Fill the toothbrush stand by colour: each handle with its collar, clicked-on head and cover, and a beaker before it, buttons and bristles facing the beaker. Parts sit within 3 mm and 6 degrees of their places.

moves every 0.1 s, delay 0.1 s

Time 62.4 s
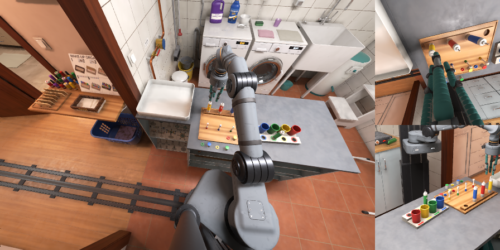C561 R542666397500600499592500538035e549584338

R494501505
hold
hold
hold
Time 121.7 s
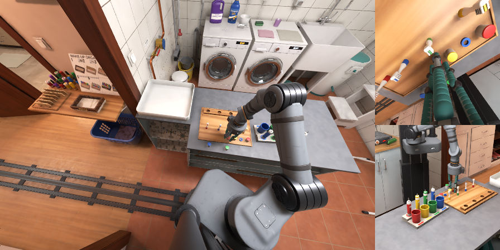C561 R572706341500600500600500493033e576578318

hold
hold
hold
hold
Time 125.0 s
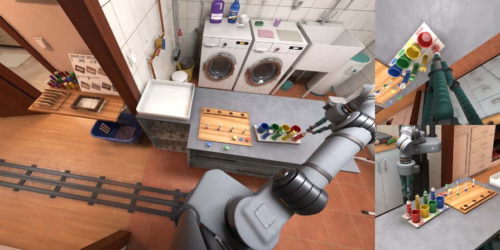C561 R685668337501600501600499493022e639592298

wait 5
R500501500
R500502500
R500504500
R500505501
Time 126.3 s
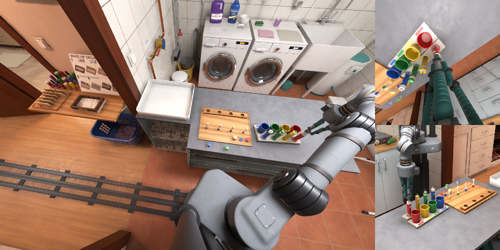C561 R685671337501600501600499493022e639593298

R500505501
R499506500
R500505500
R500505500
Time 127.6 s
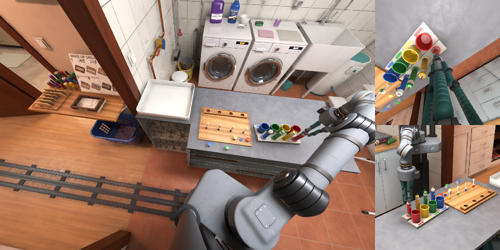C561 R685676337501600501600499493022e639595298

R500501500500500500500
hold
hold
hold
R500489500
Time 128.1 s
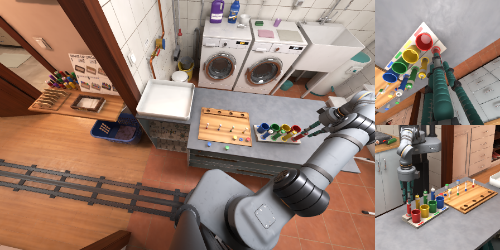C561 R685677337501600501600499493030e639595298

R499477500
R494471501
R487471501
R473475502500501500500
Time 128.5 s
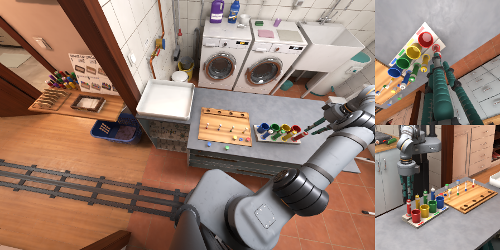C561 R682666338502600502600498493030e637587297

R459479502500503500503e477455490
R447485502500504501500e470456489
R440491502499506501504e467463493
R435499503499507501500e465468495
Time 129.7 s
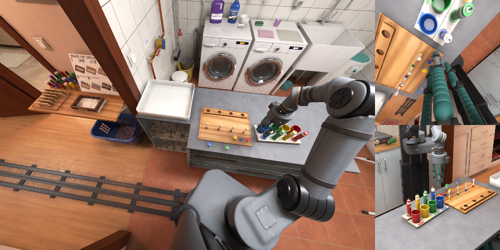C561 R610678340501600500593499464039e600560300

R465543502500505501500
R475540501
R483535500500501501500
R490526500
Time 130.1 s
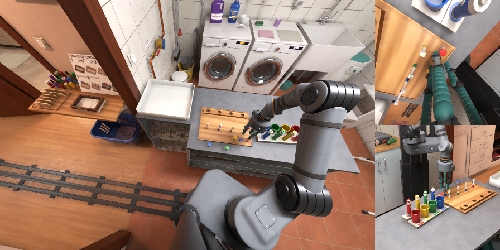C561 R598695340500600499592499460039e594570310

R495518500
R498510500
hold
hold
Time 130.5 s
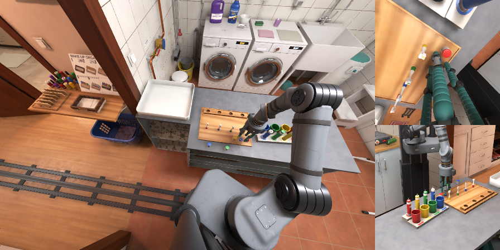C561 R596700340500600500591500460039e594573312

R500500500
hold
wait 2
R501508500
R501515500
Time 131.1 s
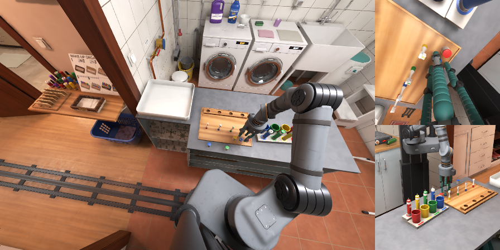C561 R596701340500600500592500460039e594574313

R500515500
R500511500
R500506500
hold
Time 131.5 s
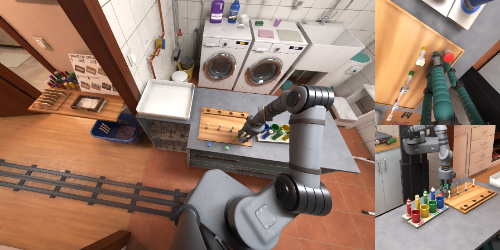C561 R596706340500600500592500460039e594578315

hold
R500500500500500500485
hold
hold
hold
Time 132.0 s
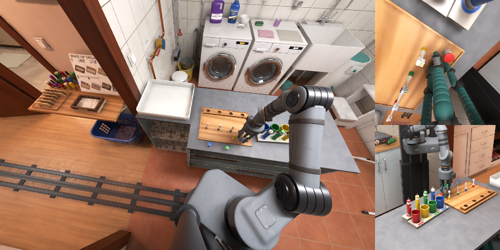C561 R596706340500600500592500460034e594578315

hold
hold
hold
hold
R502485500
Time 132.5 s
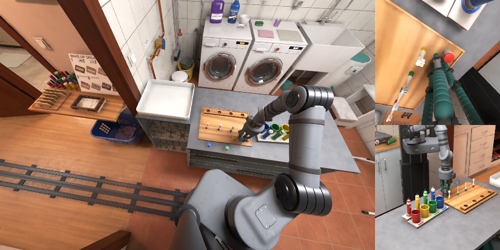C561 R596706340500600500592500460027e594578315

R506469500500498500500
R514454500500491500500
R523445501500484500500
R533443502499479500500
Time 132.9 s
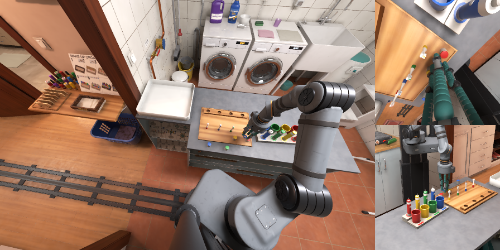C561 R601691340500600501595500468027e596569309

R540447503499477500500
R545457504499478500500
R547469504499481500500
R544482503500486499500
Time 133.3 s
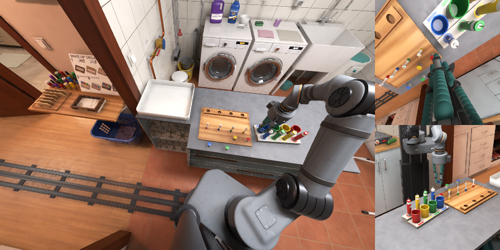C561 R620669342499600500600501503027e605560297

R538492502500492499500
R528498501500496499500
R518501501
R509501501
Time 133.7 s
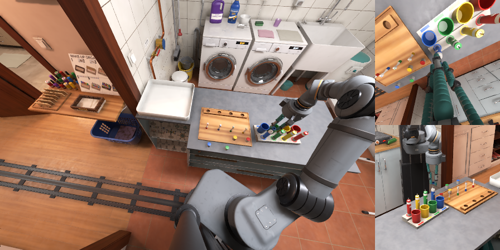C561 R632667343499600500599501511027e610562297

hold
hold
hold
hold
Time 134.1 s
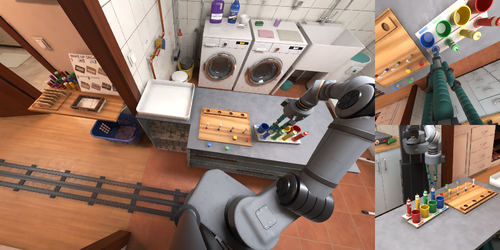C561 R633667343500600500599500511027e611562297

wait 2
R500501501
R500501502
R500502502
R500504501
R500505500
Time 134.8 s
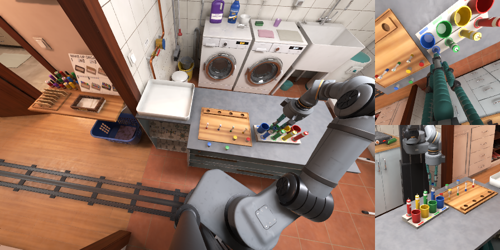C561 R633668344500600500599500511027e611563298

R500505500
R500505500
R500506500
R500506500
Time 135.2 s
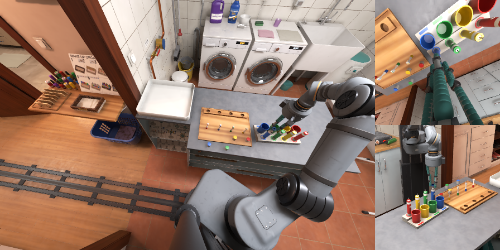C561 R633670344500600500599500511027e612564298

R500506500
R500505500
R500505500
R500505500
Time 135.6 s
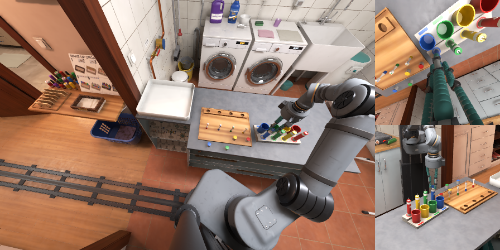C561 R633673344500600500599500511027e612565299

R500506500
R500506500
R500506500
R500505500
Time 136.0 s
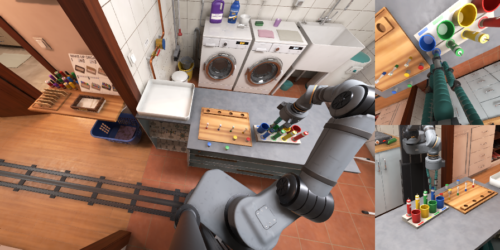C561 R633675344500600500599500511027e612566300

R500503500
R500502500
R500500500
hold
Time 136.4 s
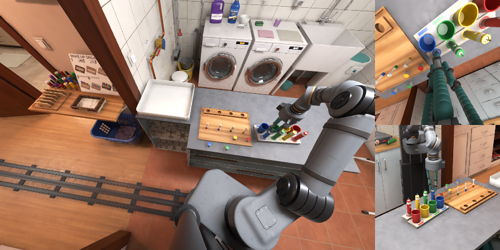C561 R634676344500600500599500511027e613567301

hold
hold
hold
hold
R500500500500500500510
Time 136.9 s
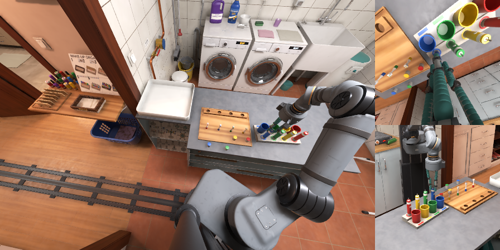C561 R633676344500600500599500511027e613567300

R500500500500500500509
hold
hold
hold
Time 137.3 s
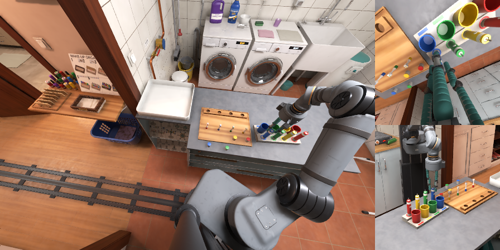C561 R633676344500600500599500511036e613567300

hold
R500490500
R499479500
R493474501
R484477503
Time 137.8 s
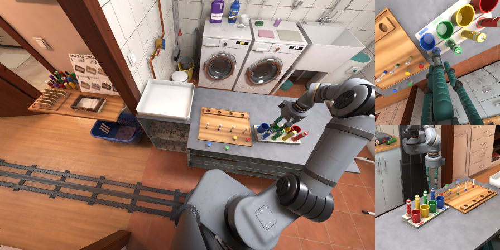C561 R632669344500600501599500511036e611563298

R467484506499499500500
R451492509499497500497
R441499512500496500500
R439504512500495500495
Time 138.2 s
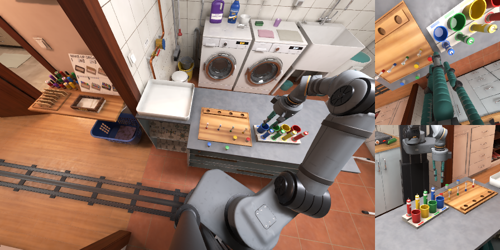C561 R617665346500600500599500513033e603559298

R439508511499494501500
R439511511499493501497
R440513512500493500500
R440514512500493500500
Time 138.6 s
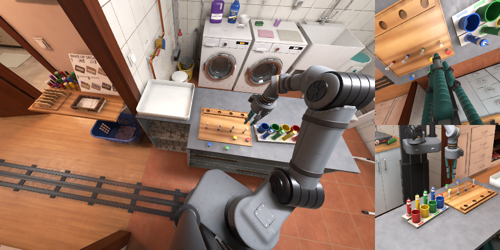C561 R590668351500600500597500522027e589558304

R440515511500494501500
R441516512500494501500
R441517512500493501500
R441518512501494501497
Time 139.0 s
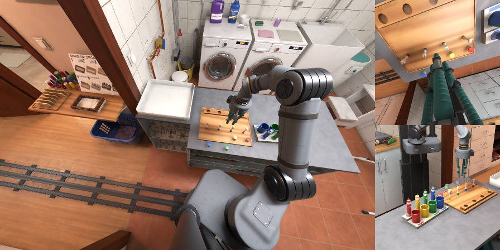C561 R565675356500600500595500532027e574561311

R446517510501495500500
R453515509
R462512508501498501500
R469509507
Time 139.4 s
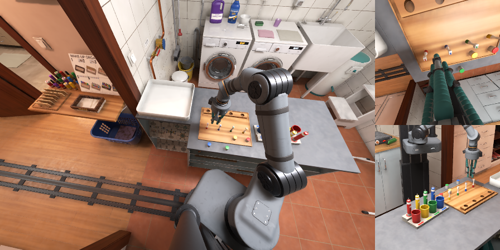C561 R543682360501600500593499537024e558567319

R479506505
R486504503
R494502501
hold
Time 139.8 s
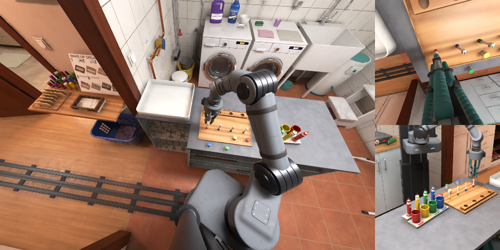C561 R534685361500600500592500538024e551570321

R500500500500500500500
hold
hold
hold
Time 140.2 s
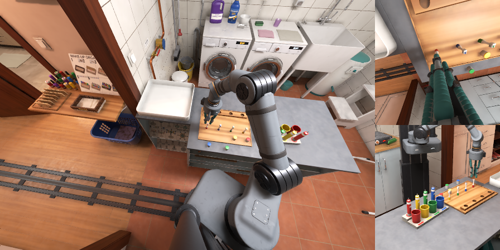C561 R534685362500600500592500538024e551570321

hold
R501510501e502508501
R501520501
R501528500
R500530501
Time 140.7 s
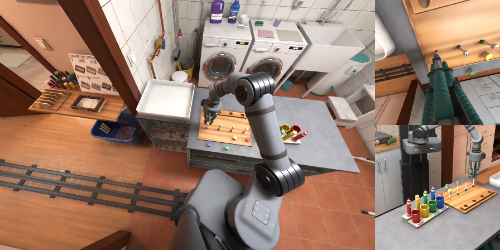C561 R534689362500600500592500538024e551574323

R500531500
R500529500
R500522500
R500514500
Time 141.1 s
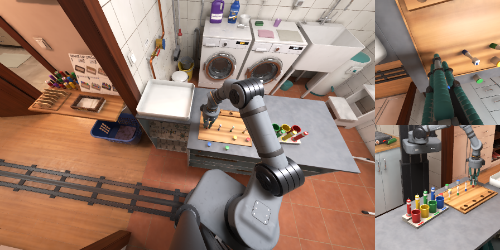C561 R534704362500600500592500538024e549584327

R500507500
hold
hold
R500500500500500500483
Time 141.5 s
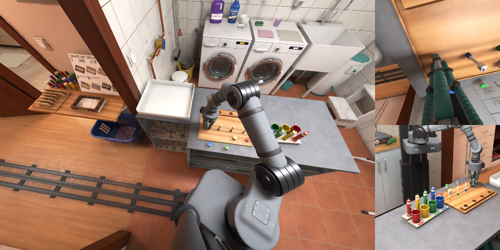C561 R534706362500600500593500538024e549586328

hold
hold
hold
hold
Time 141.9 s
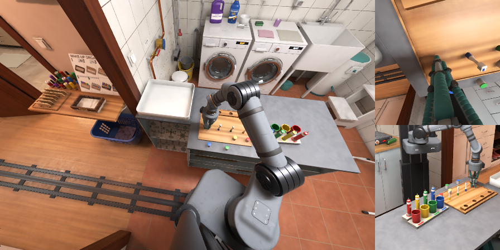C561 R534706362500600500593500538015e549586328

hold
hold
hold
hold
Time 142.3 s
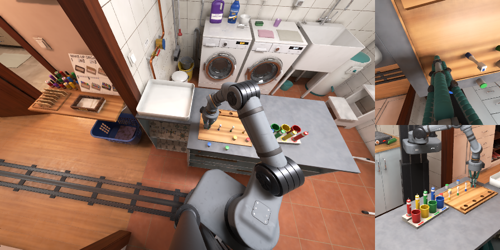C561 R534706362500600500593500538013e549586328

hold
R500489500
R502477499
R512468494500501500500
